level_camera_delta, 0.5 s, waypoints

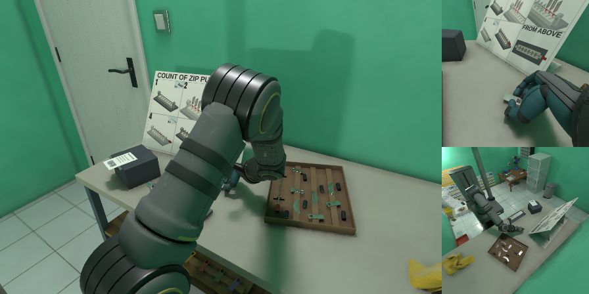R -16 499 665, -60 80 4, 6 0 100, 4, tips 15 26 90, 15 49 91, 5 37 59. Base. Camera 507, -3 48 88, 100 5 0

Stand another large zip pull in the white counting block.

R499496500500500500496t500503499i500497499m500500497
